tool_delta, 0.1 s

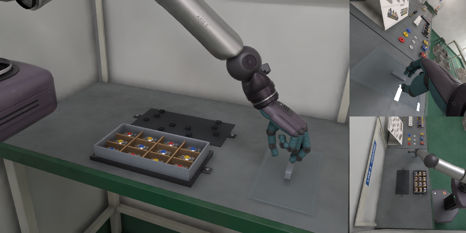R 259 433 702, -1 100 0, 91 0 -42, 26, tips 15 26 124, 24 67 125, 6 67 126, -10 40 66, -22 39 59. Camera 501, 0 43 90, 100 0 0

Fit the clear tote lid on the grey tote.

R510519509499500500499t500500500i500500500m500500500r500500500l501500500
